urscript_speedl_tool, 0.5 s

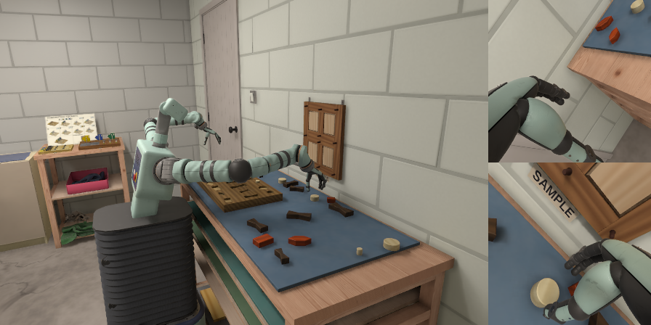R 305 497 1331, 0 100 0, 92 0 40, 52, tips 12 7 105, 18 71 105, 4 72 105. L -227 423 2041, 0 100 -1, -99 0 -15, 81, tips 13 10 103, 18 -89 104, 3 -90 105. Base. Camera 568, -1 27 96, 100 3 0

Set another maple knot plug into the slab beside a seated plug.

speedl(in_tool([-0.009, 0.003, 0.015, 0.00, 0.00, 0.00]), a=5) # right
rq_move(89) # right
set_thumb([0.000, 0.000, 0.000]) # right
set_index([0.000, 0.000, 0.000]) # right
set_middle([0.000, 0.000, 0.000]) # right
speedl(in_tool([0.000, 0.000, 0.000, 0.00, 0.00, 0.00]), a=5) # left
rq_move(0) # left
set_thumb([0.000, 0.000, 0.000]) # left
set_index([0.000, 0.000, 0.000]) # left
set_middle([0.000, 0.000, 0.000]) # left
set_base([0.000, 0.000, 0.000])
